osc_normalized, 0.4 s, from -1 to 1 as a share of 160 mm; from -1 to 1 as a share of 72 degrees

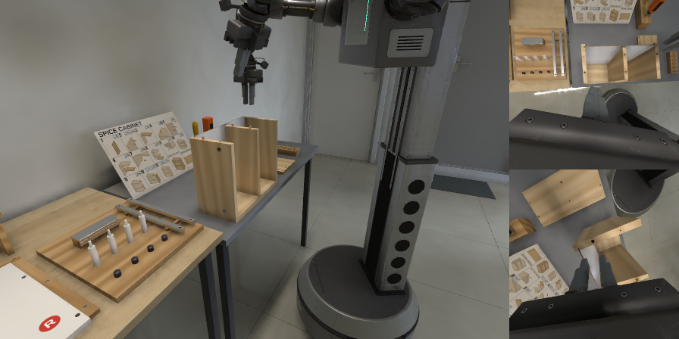R 497 -105 1093, 1 0 -100, -78 63 -1, 20. L 517 217 1229, 30 -30 -90, -71 -70 0, 0. Base. Camera 484 992 1279, 0 -92 -40, -100 1 -3

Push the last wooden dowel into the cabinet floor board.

[-0.284, -0.515, -0.002, 0.003, 0.005, -0.088, 0.64, 0.000, 0.000, 0.000, 0.000, 0.000, 0.000, 1.00, 0.000, 0.000, 0.000]
